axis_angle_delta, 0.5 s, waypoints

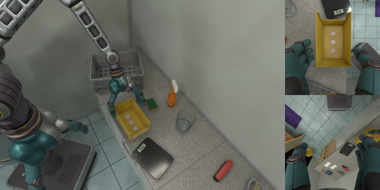R 609 -143 1356, 0 0 -100, 0 100 0, 202, tips 0 -119 232, 37 116 235, 0 116 235, -37 116 235. L 702 317 1038, 29 -30 -91, -70 -71 1, 168, tips 0 101 232, 37 -96 234, 0 -96 234, -37 -96 234. Camera 929 -270 1962, -13 60 -79, 97 23 2

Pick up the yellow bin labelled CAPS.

right position: -0.1 0.0 0.0; rotation: 0.95 0.05 -0.31 0.1; thumb: 0.0 0.0 0.0; index: 0.0 0.0 0.0; middle: 0.0 0.0 0.0; ring: 0.0 0.0 0.0
left position: 0.9 -0.9 -3.0; rotation: 0.47 -0.80 0.37 0.6; gripper: 15.2; thumb: 0.0 -0.7 0.0; index: 0.0 1.0 0.0; middle: 0.0 1.0 0.0; ring: 0.0 1.0 0.0
